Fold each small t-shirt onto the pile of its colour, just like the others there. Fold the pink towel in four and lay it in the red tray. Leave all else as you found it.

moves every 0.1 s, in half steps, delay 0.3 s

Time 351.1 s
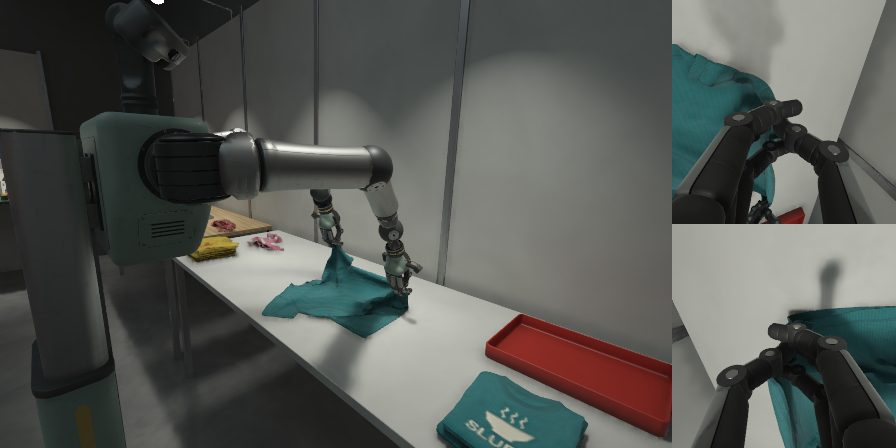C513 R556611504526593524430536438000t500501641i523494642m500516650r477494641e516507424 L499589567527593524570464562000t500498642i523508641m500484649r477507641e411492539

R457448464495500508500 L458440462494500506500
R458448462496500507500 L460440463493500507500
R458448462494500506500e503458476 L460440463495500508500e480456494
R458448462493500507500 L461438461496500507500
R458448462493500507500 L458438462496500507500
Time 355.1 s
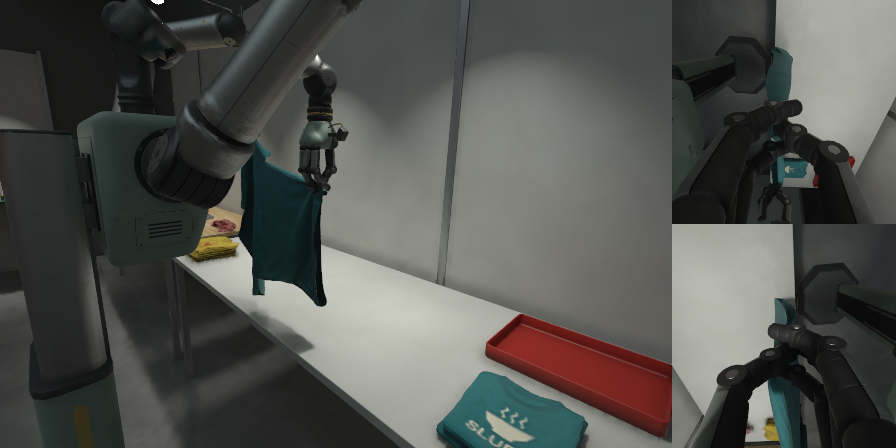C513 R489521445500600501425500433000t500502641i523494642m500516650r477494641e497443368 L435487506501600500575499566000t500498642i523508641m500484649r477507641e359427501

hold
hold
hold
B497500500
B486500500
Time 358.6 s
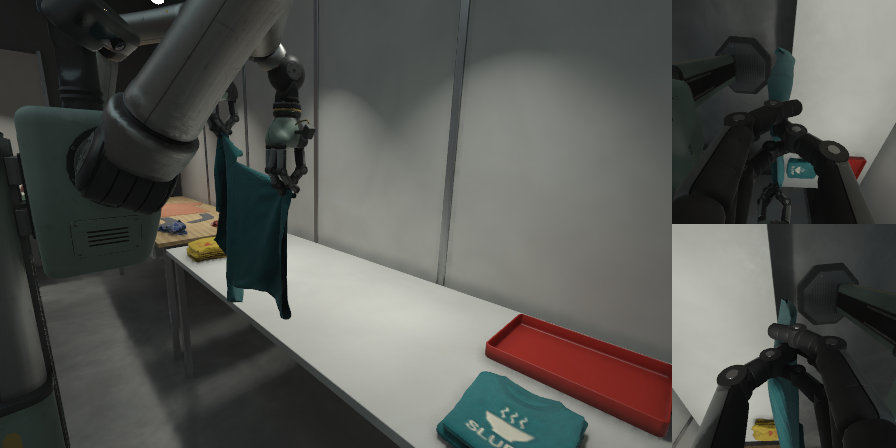C513 R473520430500600501426500433000t500502641i523494642m500516650r477494641e481443354 L418487492501600500575499567000t500498642i523508641m500484649r477507641e342427486

hold
hold
hold
hold
hold
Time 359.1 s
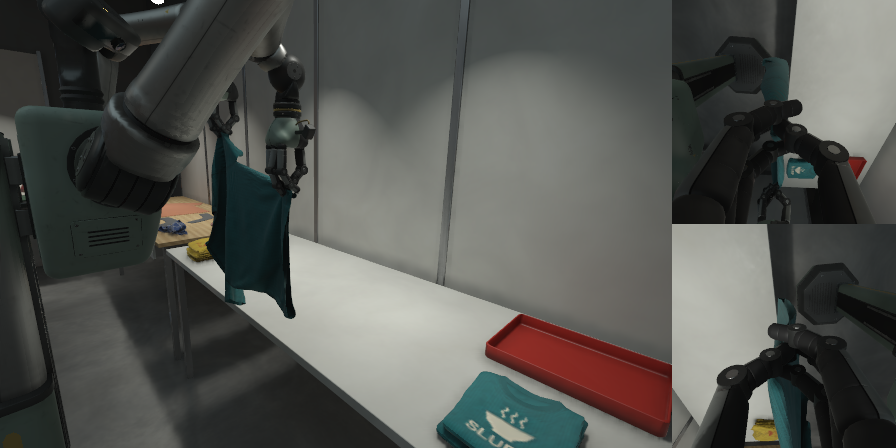C513 R473520430500600500426500433000t500502641i523494642m500516650r477494641e481443354 L418487492501600500575499567000t500498642i523508641m500484649r477507641e342427486

hold
hold
hold
hold
hold
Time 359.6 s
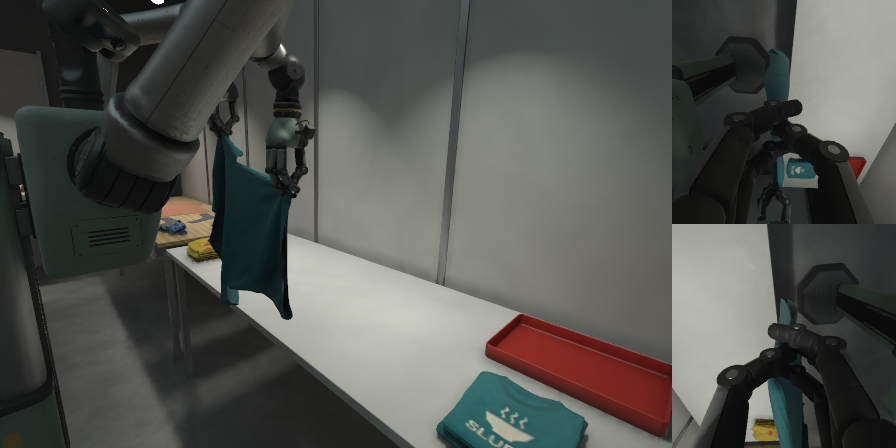C513 R473520430500600500426500433000t500502641i523494642m500516650r477494641e481443354 L418487492501600500575499567000t500498642i523508641m500484649r477507641e342427486

hold
hold
hold
hold
hold
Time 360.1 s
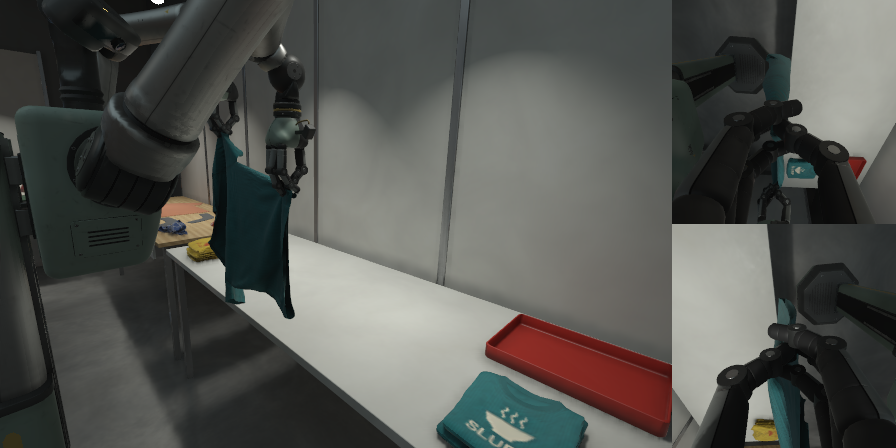C513 R473520430500600500426500433000t500502641i523494642m500516650r477494641e481443354 L418487492501600500575499567000t500498642i523508641m500484649r477507641e342427486

hold
hold
hold
hold
hold
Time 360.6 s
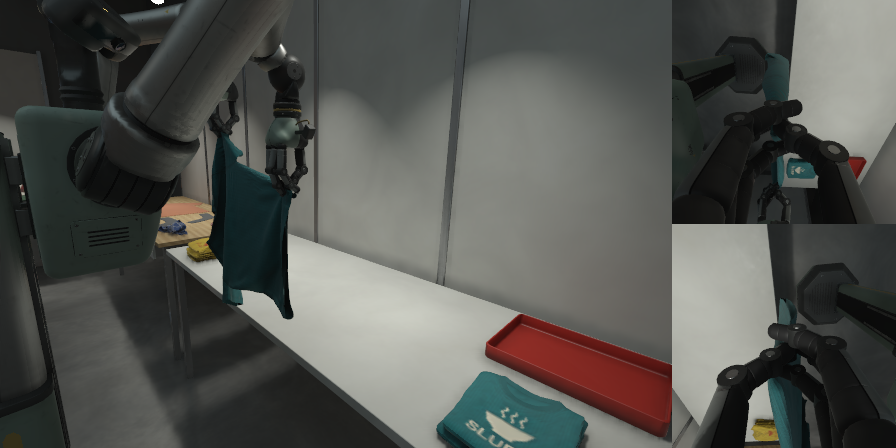C513 R473520430500600500426500433000t500502641i523494642m500516650r477494641e481443354 L418487492501600500575499567000t500498642i523508641m500484649r477507641e342427486

hold
hold
hold
hold
hold
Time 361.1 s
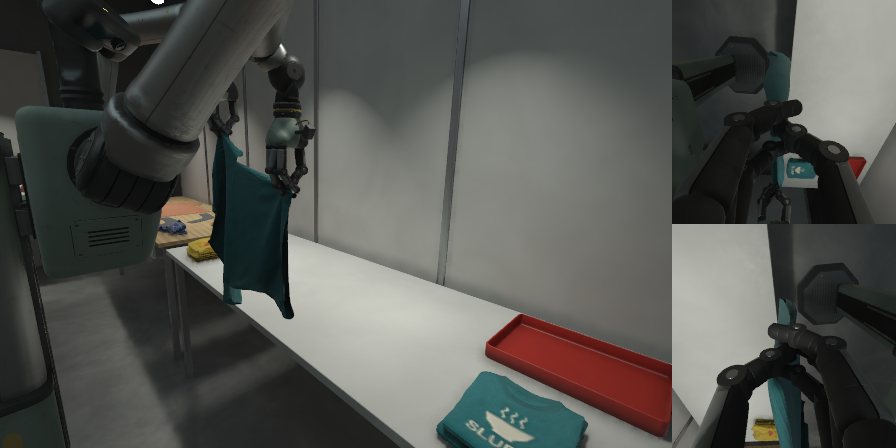C513 R473520430500600500426500433000t500502641i523494642m500516650r477494641e481443354 L418487492501600500575499567000t500498642i523508641m500484649r477507641e342427486

hold
hold
R497510498 L495512497e495504508
R495524497 L493528496e488508519
R494538494 L492546497e489516536
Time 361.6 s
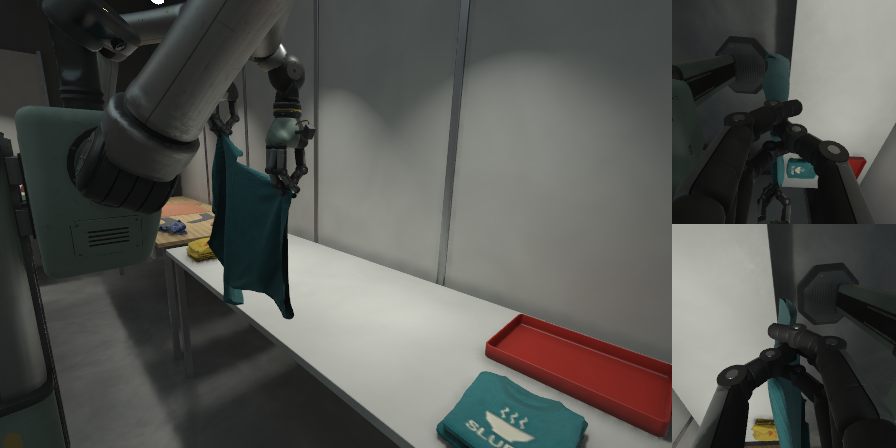C513 R473521430500600501426500433000t500502641i523494642m500516650r477494641e481443354 L418488492501600500575499567000t500498642i523508641m500484649r477507641e342427486

R493548493 L490558496e491522549
R493552493 L490564494
R493554493 L490564494500500500500
R493556493500500500500 L490564494e506532551
R494556491 L490564494
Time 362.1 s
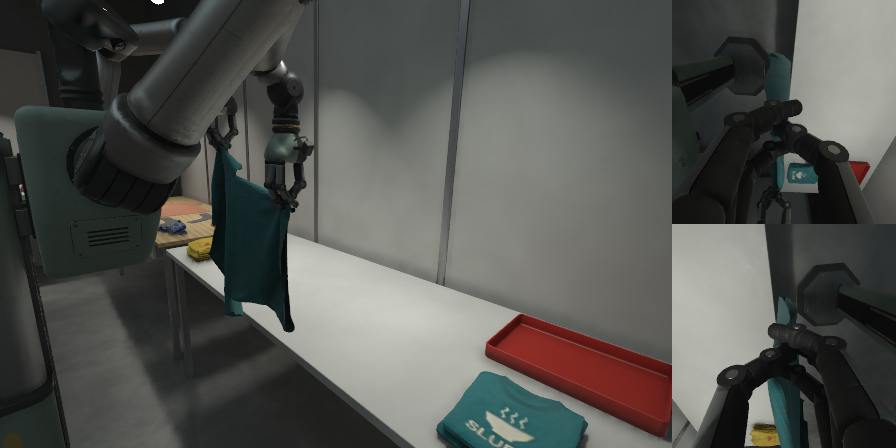C513 R472531429500600500426500433000t500502641i523494642m500516650r477494641e485448354 L417500491500600500575499567000t500498642i523508641m500484649r477507641e339431496

R493556493 L490564494
R491556492e517518518 L490562494
R491558492e516516520 L490564494
R492560490 L489564495
R491560492500500500500 L489564495
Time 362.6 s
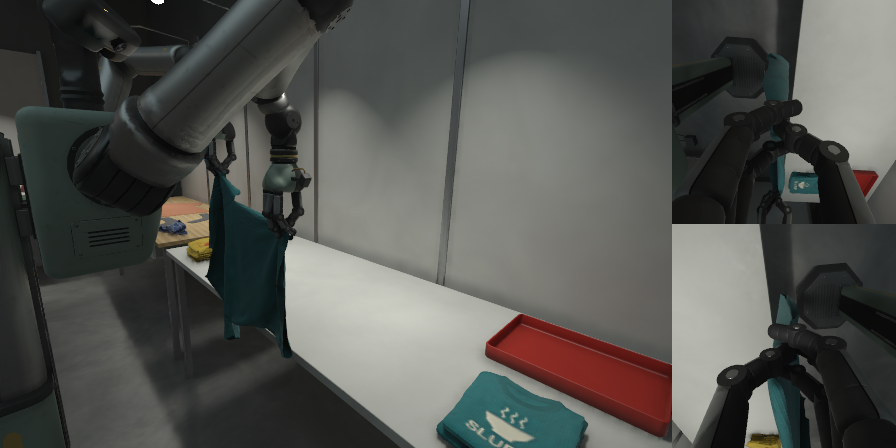C513 R470547427500600500426500433000t500502641i523494642m500516650r477494641e491453357 L415518489500600500575500567000t500498642i523508641m500484649r477507641e340439508

R493560493 L492562495
R494560494 L492562495e519518519
R494560494 L493564496e523518517
R496560495 L495564497500500500500e526520519
R497562498e523542531 L494564499
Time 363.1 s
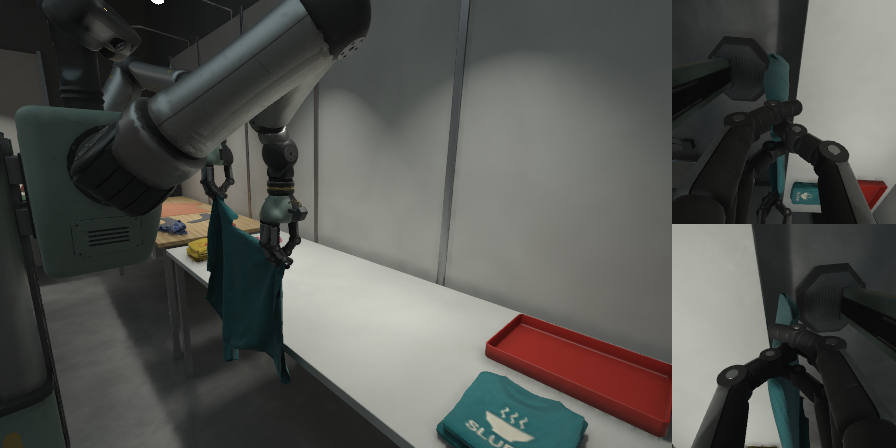C513 R468564426500600500426500433000t500502641i523494642m500516650r477494641e497460363 L413536488500600500575500567000t500498642i523508641m500484649r477507641e343445515

R498564499e529556530 L496566500
R499566497e524554529 L497566501
R501568498e522558528 L499568502
R500568500e526572523 L497568501
R500568500e522570521 L497568501
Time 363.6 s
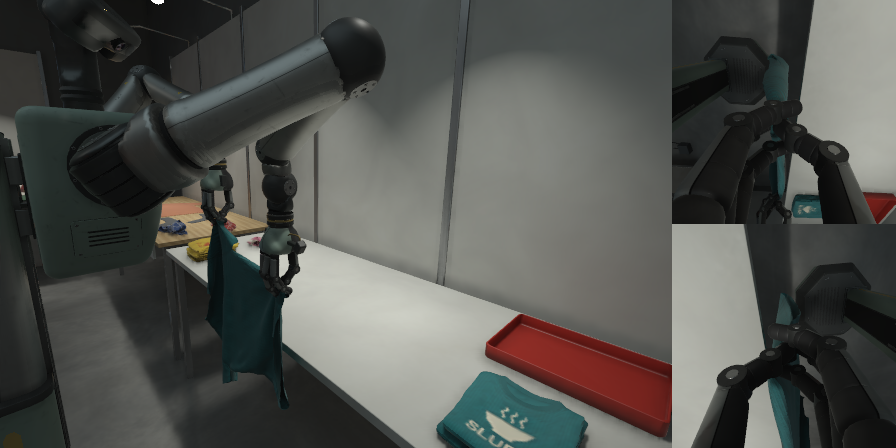C513 R468582425500600500426499433000t500502641i523494642m500516650r477494641e503472371 L412555488500600500574500567000t500498642i523508641m500484649r477507641e351451520

R500568500e518570516 L499566502
R502564501e516570512 L501564503e536548525
R502560501e511560512 L501560503e532552527
R503554502 L501556506e528556527
R506550506 L504552509e522558525
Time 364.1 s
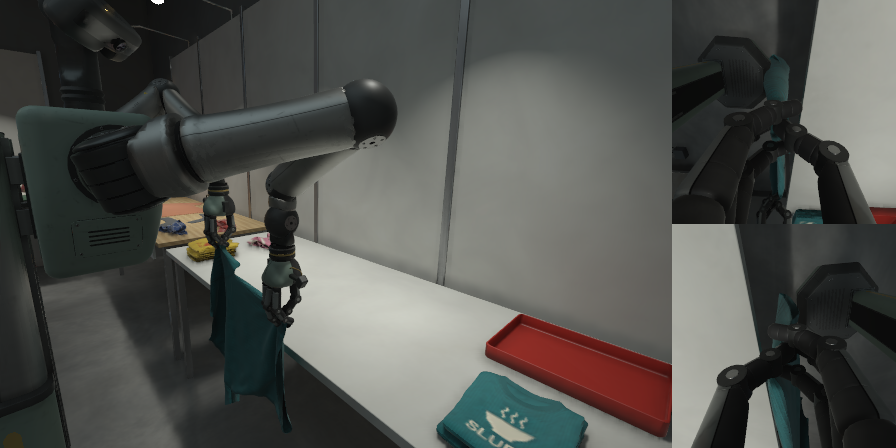C513 R469601426500600500425500433000t500502641i523494642m500516650r477494641e508491376 L412573489500600500574500567000t500498642i523508641m500484649r477507641e361461526

R517546515 L517548518e523552519
R526542523e502540508 L530546528e526540511
R530536528e503544502 L539540536e526532504
R532528527e500532507 L545534538
R531516526e499516509 L545528538502500497500e518542509
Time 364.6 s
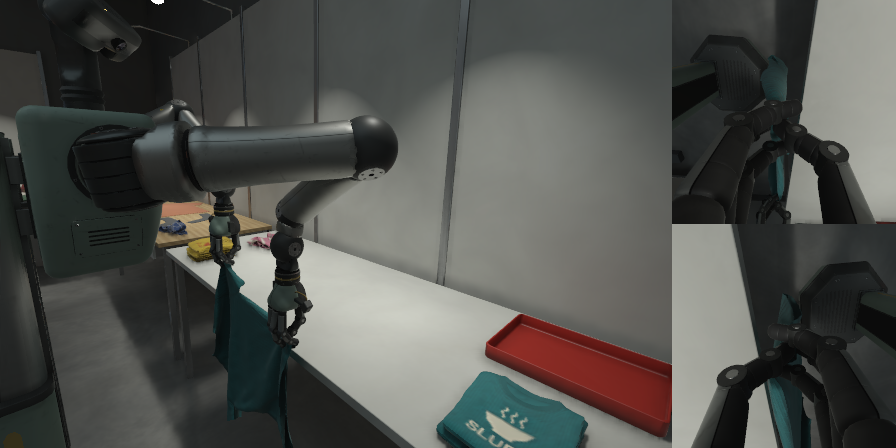C513 R472615429500600500426500433000t500502641i523494642m500516650r477494641e510501380 L416588493500600500574500567000t500498642i523508641m500484649r477507641e368474532

R525508525 L540526537e511544512
R523506524502500497500 L539524539503500495500
R524504522 L544518539503500495500
R525504520504500498500 L546516540505500496500
R523502519504500498500 L547512539505500496500
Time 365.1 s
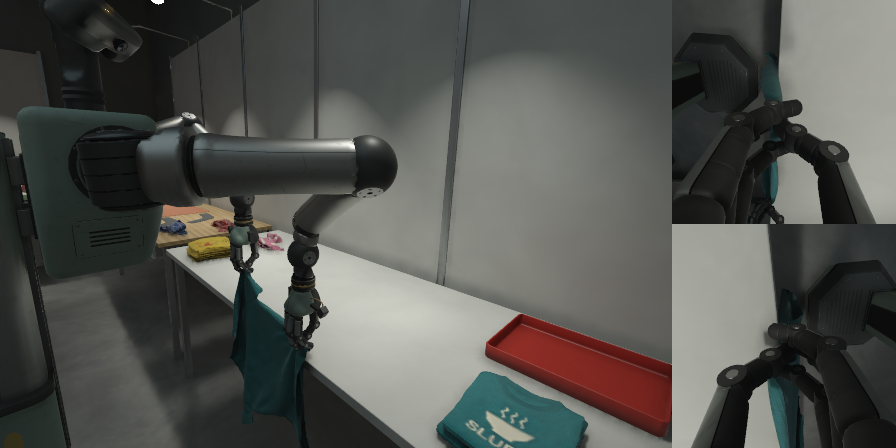C513 R481620437501600500426501433000t500502641i523494642m500516650r477494641e509506382 L430597505502600502574497567000t500498642i523508641m500484649r477507641e373484533

R518500516 L539508532503500495500
R511500512 L527502524
R504498505 L512498515
R500498500 L502498504
L498498499501500498500
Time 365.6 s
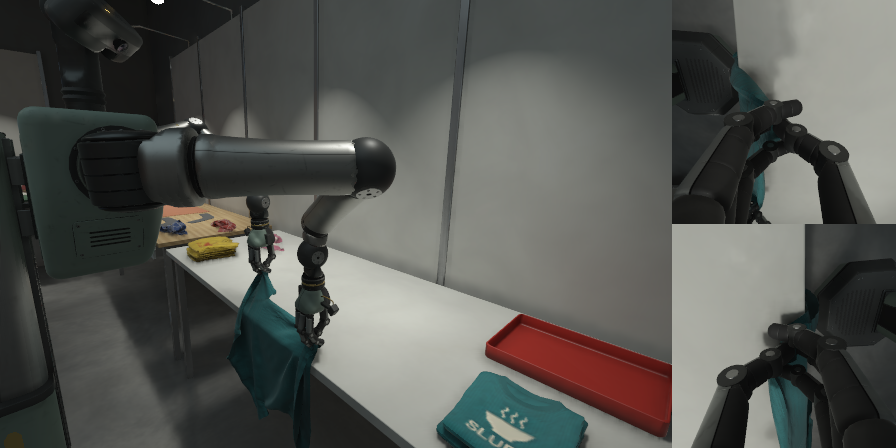C513 R487621441502600502426503433000t500502641i523494642m500516650r477494642e509507383 L440600514505600504574494567000t500498642i523508641m500484649r477507641e378487532

hold
hold
hold
R500498500
R502498501
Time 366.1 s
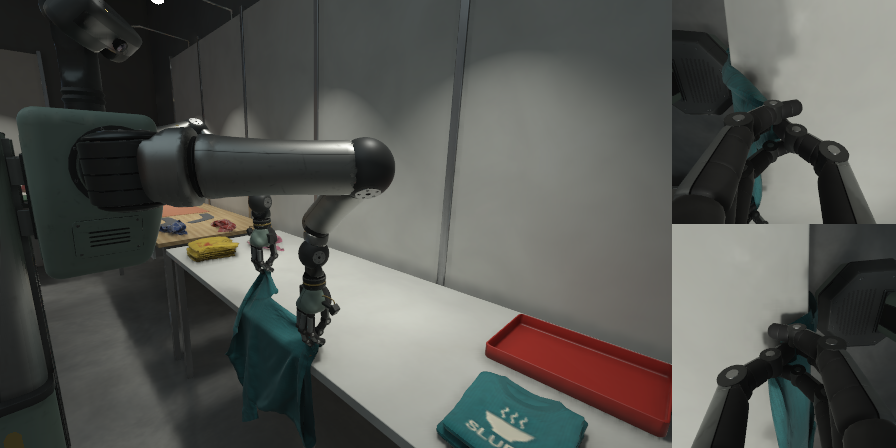C513 R487621441502600502426503433000t500502641i523494642m500516650r477494642e509507383 L440600515505600504574493567000t500498642i523508641m500484649r477507641e378487532

R502498501
hold
hold
hold
hold
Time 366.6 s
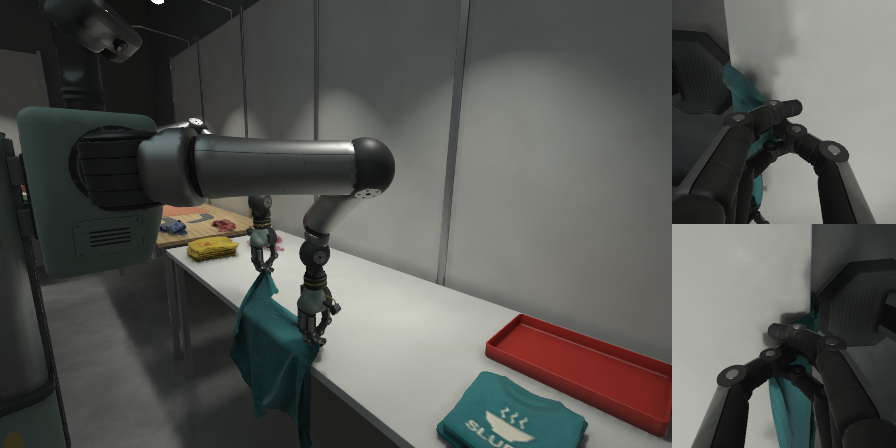C513 R487621442502600502426503433000t500502641i523494642m500516650r477494642e509507383 L440600515505600504574493567000t500498642i523508641m500484649r477507641e378487532

hold
hold
hold
hold
hold
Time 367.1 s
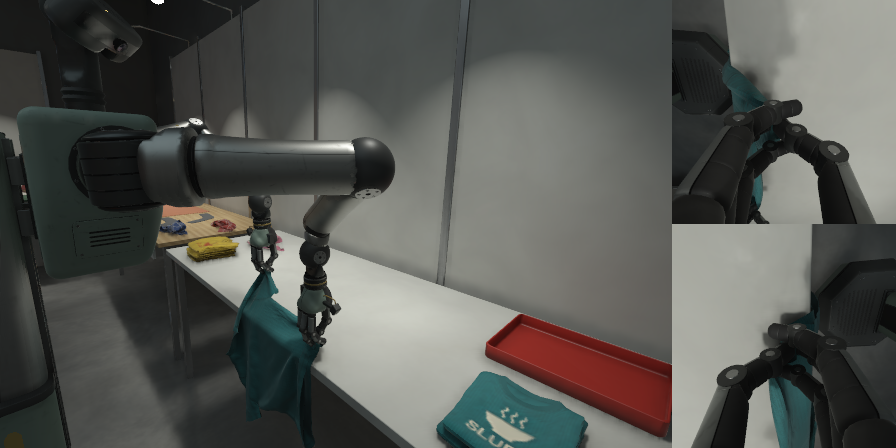C513 R487621442502600502426503433000t500502641i523494642m500516650r477494642e509507383 L440600515505600504574493567000t500498642i523508641m500484649r477507641e378487532

hold
hold
hold
R500500500501500498500 L505504503
R502502504 L513510510503500499500
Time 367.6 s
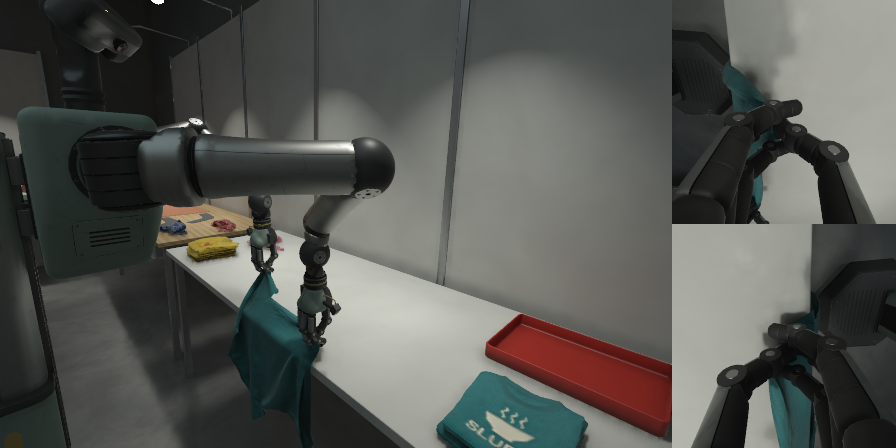C513 R487621442502600502426503433000t500502641i523494642m500516650r477494642e509507383 L440600515505600504574493567000t500498642i523508641m500484649r477507641e378487532

R506502506501500498500 L519516519504500498500
R509502508504500498500 L524518522503500495500
R510504511504502498500 L527520524503502495500
R511504512502502497500 L527520524505500496500
R513502513502500497500 L526518526506500494500e514530500
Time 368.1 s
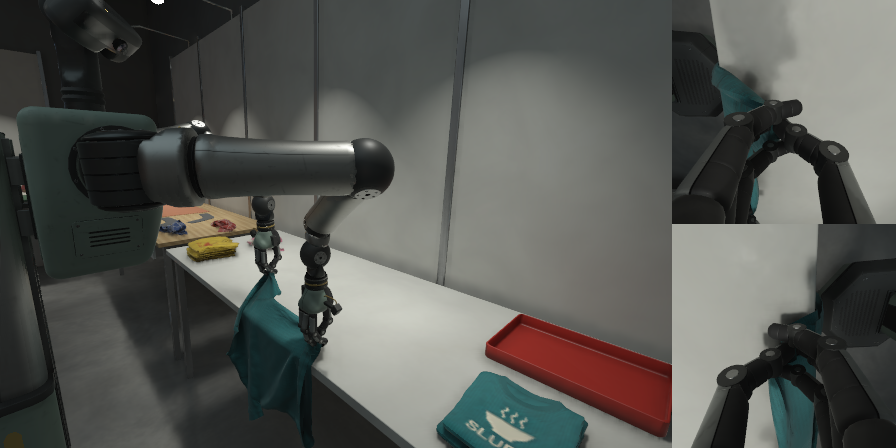C513 R489622443504600503426505433000t500502641i523494642m500516650r477494642e509507384 L444603518507600506574491566000t500498642i523508641m500484649r477507641e380489532

R514502511503500495500 L528516527e508532503
R514502511 L528518527503500495500e517526496
R515502514504500498500 L528518527506500494500
R515500517505500496500 L529514525506500494500
R518500516505500496500 L529514525503500495500
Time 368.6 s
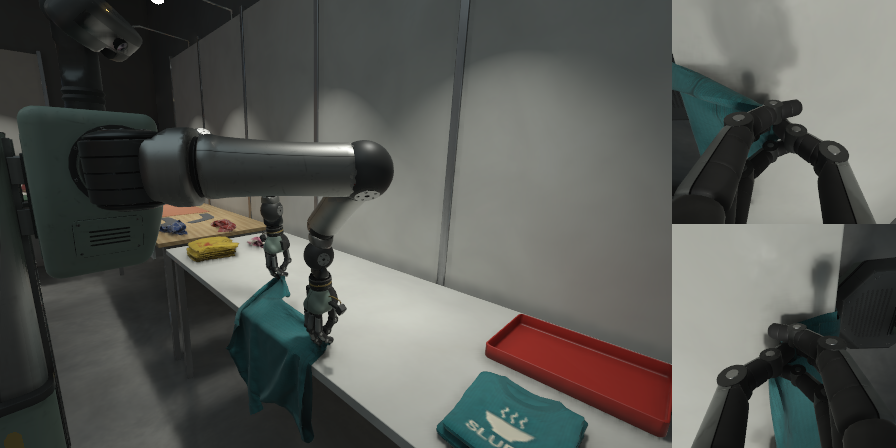C513 R493623447507600505425509434000t500502641i523494642m500516650r477494642e509508385 L452609526511599510574486566000t500498642i523508641m500484649r477507641e384496531

R520502517505500496500 L528514527503500495500
R522502518503500495500 L528514527506500494500
R521500520504500493500e497496517 L530512528506500494500
R521500523506500494500 L531510529504500493500t500486491
R526500523505500496500 L530510528504500493500
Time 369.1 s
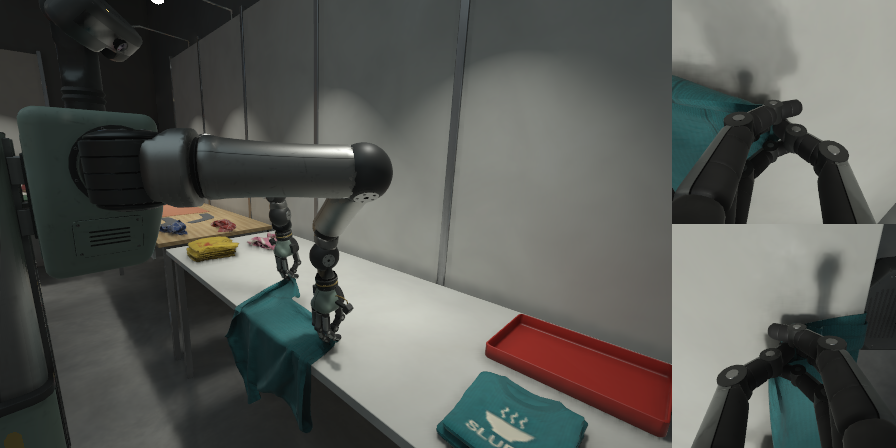C513 R498624452510599509426514434000t500502641i523494642m500516650r477494642e509509387 L461613533515598514573479565000t500498641i523508641m500484649r477507641e388500530

R526502523505500496500 L528512527506500494500
R526500523506500494500 L531510526506500494500
R526500523504500493500 L531508526506500494500
R527500524503500495500 L530506528504500493500
R528500527505500496500 L530506528504500493500
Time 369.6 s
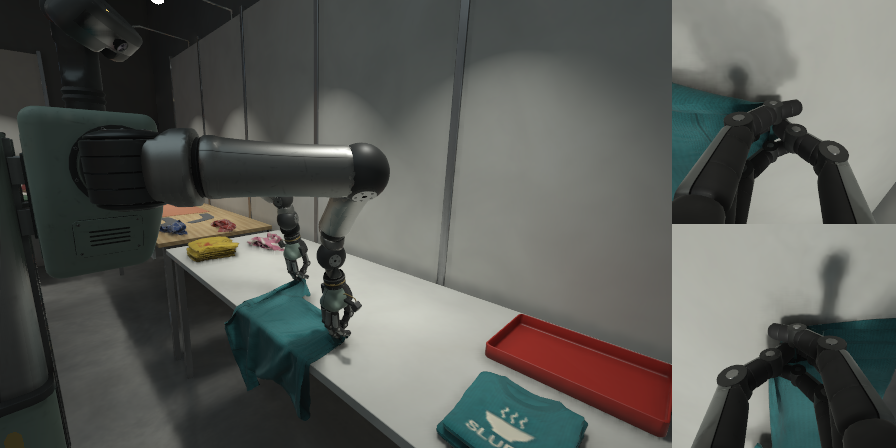C513 R506625458515598514427520435000t500502641i523494642m500516650r477494642e508509389 L470617541520596518572473564000t500497641i523508641m500484649r477507641e393505527

R528500527 L530508528506500494500e520534487
R531500526502500497500 L530506528506500494500
R532500527503500495500 L531506529506500494500
R530500528505500496500 L530504528506500494500
R524500522504500498500 L523504519503500495500
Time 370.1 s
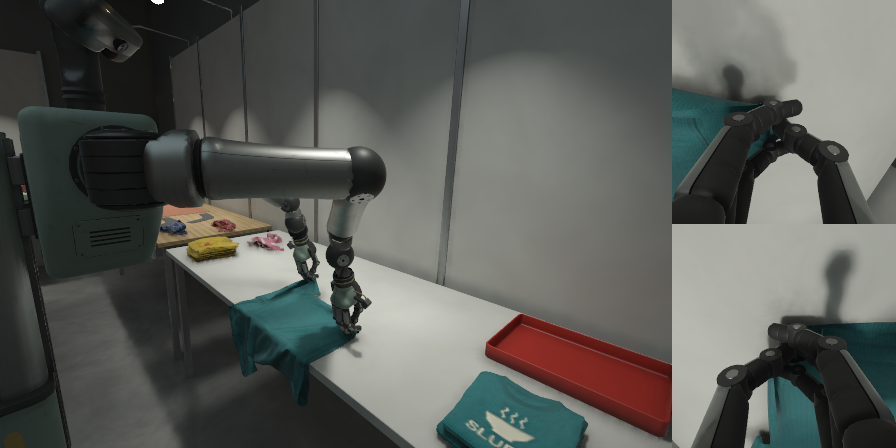C513 R515625467519597517428525436000t500502641i523494642m500516650r477494642e507510393 L479619550525594523570466562000t500497641i523508641m500484649r477507641e397511524

R518498513502500497500 L517500515502500497500
R507498507 L507498507
hold
hold
hold
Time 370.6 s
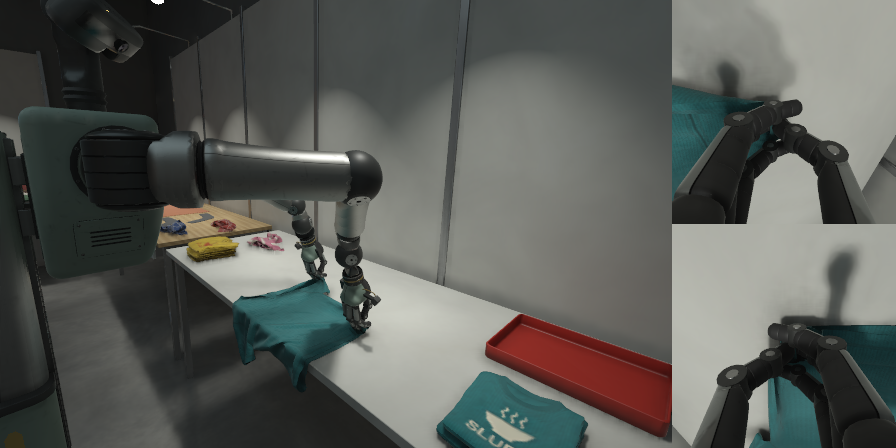C513 R520625471521596519428528436000t500502641i523494642m500516650r477494642e506512396 L485620555528593525570463561000t500497641i523508641m500484649r477507641e401515521

hold
R498498499
hold
hold
hold
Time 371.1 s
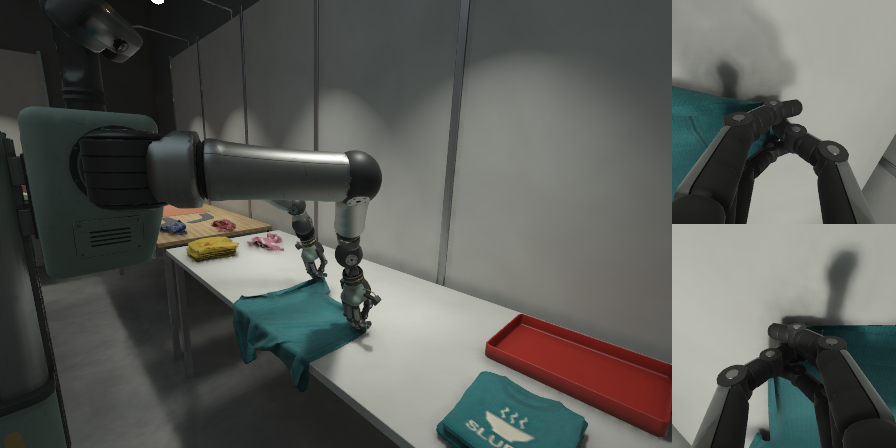C513 R520625471521596519428528436000t500502641i523494642m500516650r477494642e506512396 L485620555528593525570463561000t500497641i523508641m500484649r477507641e401515521

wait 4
R502498504 L495502497
R507500507501502498500 L494504494
R509500508502502497500 L494506494
R507498507504500498500 L494506494499498497500
R502498504
R500498500501500498500
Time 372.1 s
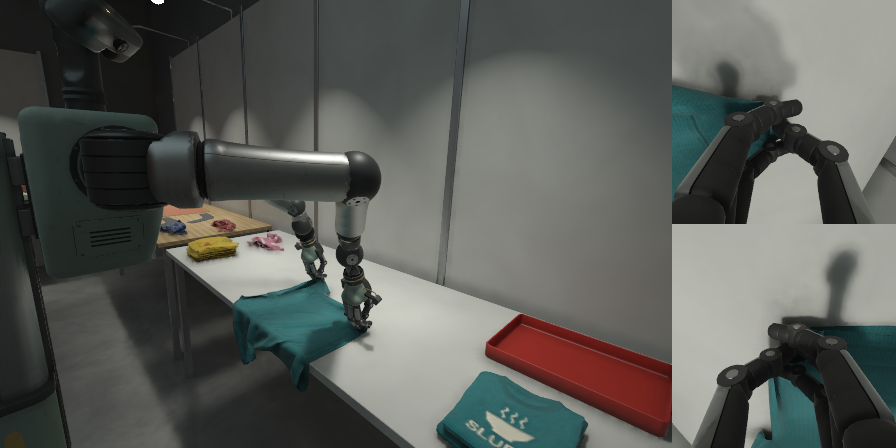C513 R521626472522596519428529437000t500502641i523494642m500516650r477494642e505512397 L484621554528593525570463561000t500497641i523508641m500484649r477507641e401515521

hold
hold
hold
hold
hold
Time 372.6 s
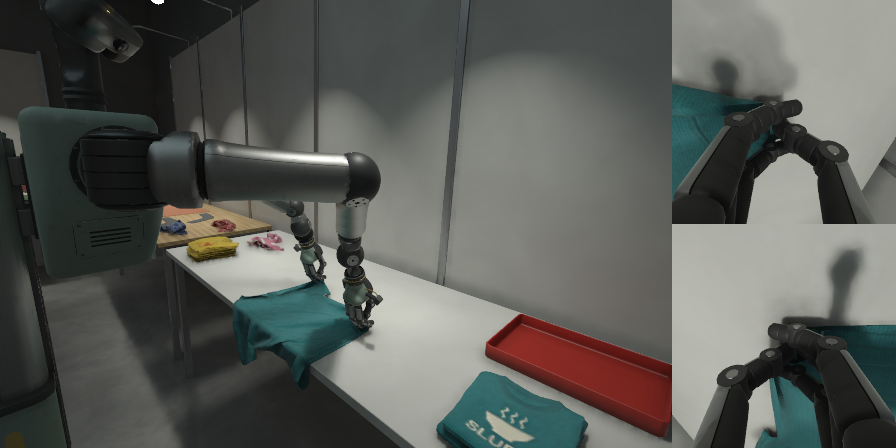C513 R522626473523595520429531437000t500502641i523494642m500516650r477494642e505513397 L484622554528593525569462562000t500497641i523508641m500484649r477507641e400516521

B506500500
B515500500
B524500500
B531500500
B538500500
B543500500
B546500500
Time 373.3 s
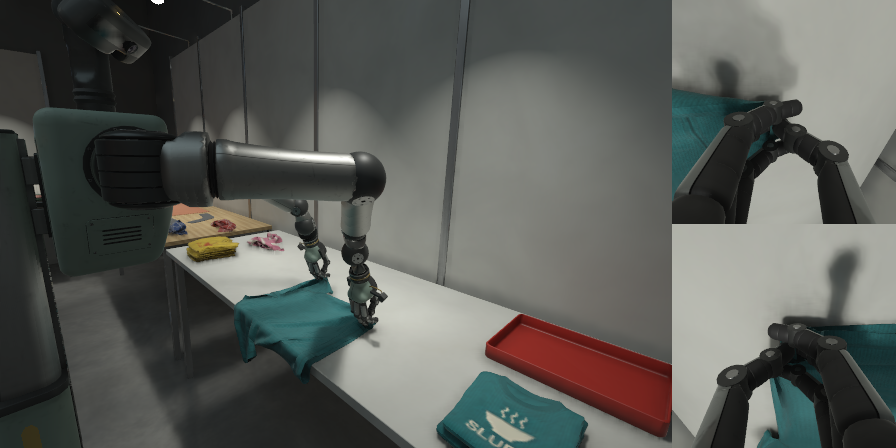C513 R531626481523595520429531437000t500502641i523494642m500516650r477494642e512513403 L492622561528593525569462562000t500497641i523508641m500484649r477507641e407516527

B547500500
B547500500
B545500500
B541500500
B537500500
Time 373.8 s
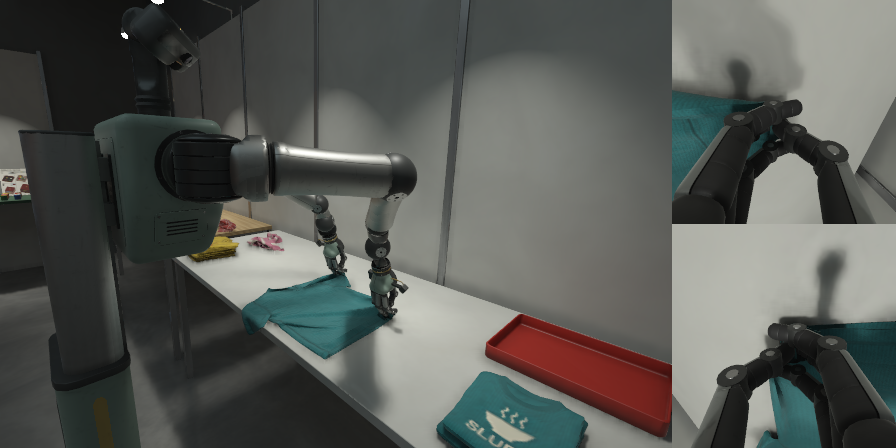C513 R548626496523595520429531437000t500502641i523494642m500516650r477494642e530513419 L509622576528593525569462562000t500497641i523508641m500484649r477507641e425516544

B531500500
B523500500
B514500500
hold
hold
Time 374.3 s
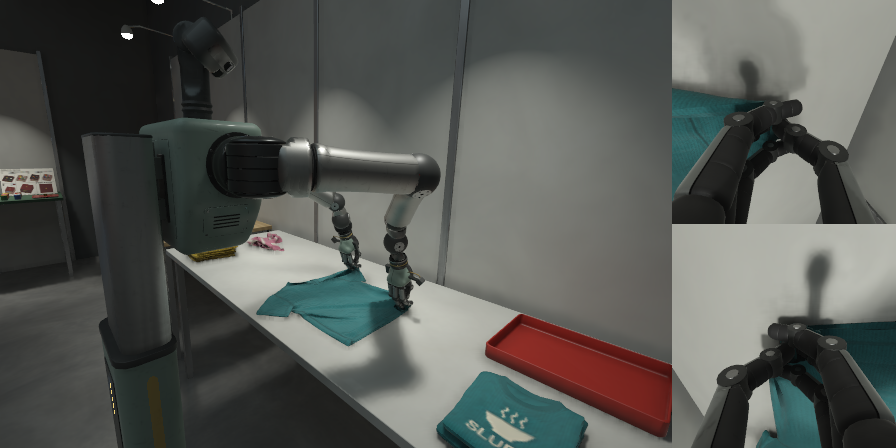C513 R562626509523595520429530437000t500502641i523494642m500516650r477494642e544512432 L523622589528593525569462562000t500497641i523508641m500484649r477507641e439515557

hold
hold
hold
hold
hold
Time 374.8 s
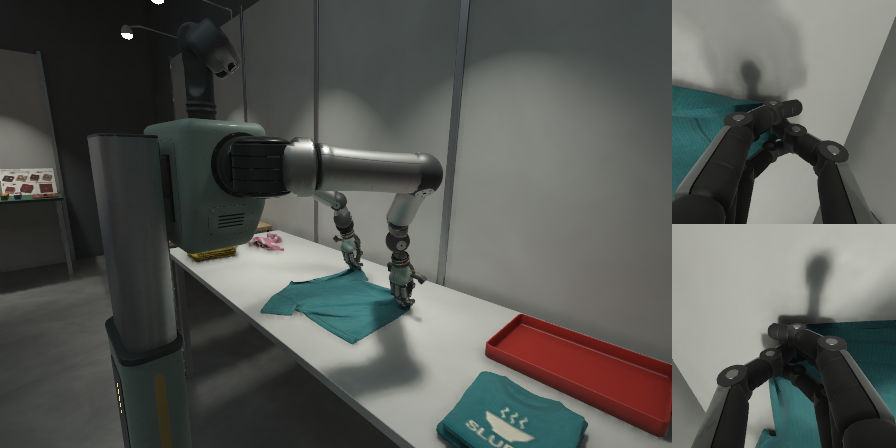C513 R562625509523595520429531437000t500502641i523494642m500516650r477494642e545512432 L524622589529593525569462562000t500497641i523508641m500484649r477507641e440515557

hold
hold
L497498498
hold
hold
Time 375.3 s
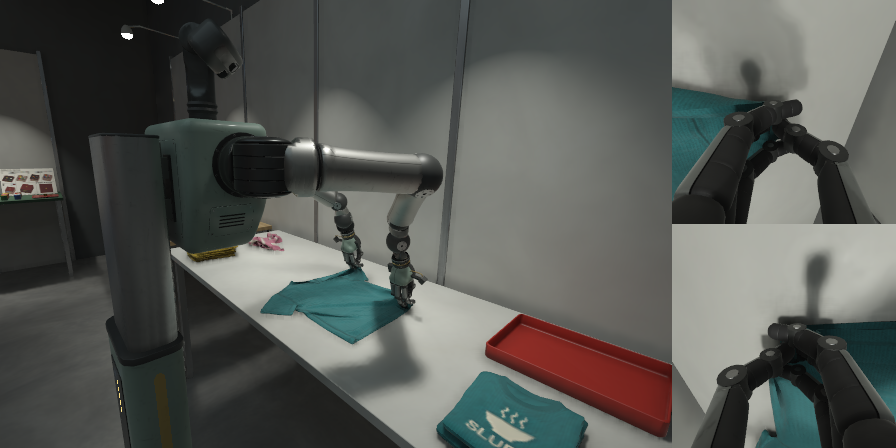C513 R562626509523595520429531437000t500502641i523494642m500516650r477494642e545513433 L524622590528593525569462562000t500497641i523508641m500484649r477507641e440515557

R498500499 L498502499501500498500
R498502499501500498500 L500506500502500497500
R500504500502500497500 L502512501505500496500
R502504501503500495500 L502516501506500494500
R502504501 L502516501506500494500e499528497
